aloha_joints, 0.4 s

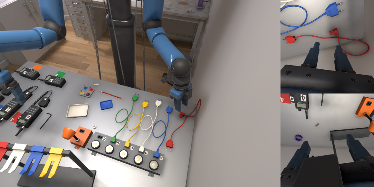R joints 16 11 105 8 -103 159, 530 -312 259, 26 6 -96, -15 99 3, 94. L joints 26 -11 105 -7 -83 23, 366 385 121, 12 20 -97, -75 66 4, 39. Torso joints 831. Base. Camera 828 242 760, -62 -8 -78, -13 99 0
[0.450, -0.188, 1.835, -0.127, -1.454, 0.394, 0.42, 0.275, 0.197, 1.834, 0.134, -1.796, 2.769, 1.00, 0.831, 0.000, 0.000, 0.000]

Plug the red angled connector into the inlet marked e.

[0.534, -0.173, 1.705, -0.158, -1.335, 0.883, 0.42, 0.275, 0.197, 1.834, 0.134, -1.796, 2.769, 1.00, 0.831, 0.000, 0.000, 0.000]
